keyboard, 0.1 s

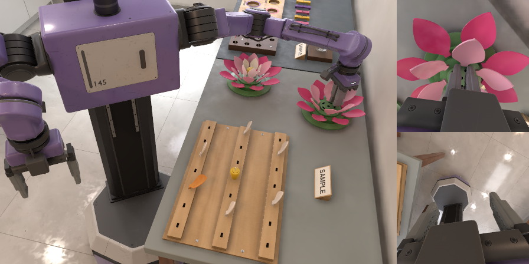R -299 607 462, 0 100 0, -94 0 -35, 94. L 475 788 956, 1 100 0, 28 0 -96, 11. Base. Camera 840, 1 70 71, 100 -1 0

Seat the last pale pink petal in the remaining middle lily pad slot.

L> r2 x4
